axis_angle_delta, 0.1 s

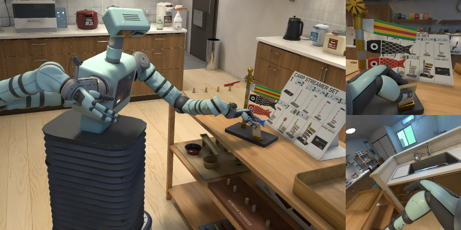R 296 -479 343, 72 57 -39, 53 -82 -21, 81, tips 13 -10 103, 18 89 104, 3 90 105. L 701 119 92, 76 -22 -62, -40 -90 -17, 3, tips 12 -29 105, 20 -44 106, 5 -46 106. Base. Camera 711 -1365 732, -24 89 -39, 96 27 3

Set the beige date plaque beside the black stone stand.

right position: 0.0 0.0 0.0; rotation: -1.00 -0.04 0.04 0.1
left position: 0.2 0.2 -0.1; rotation: -0.68 0.73 0.00 2.6; gripper: 0.0; thumb: 0.2 -1.7 -0.6; index: -0.1 0.5 -0.2; middle: 0.0 0.7 -0.4
base: 0.0 0.0 0.0
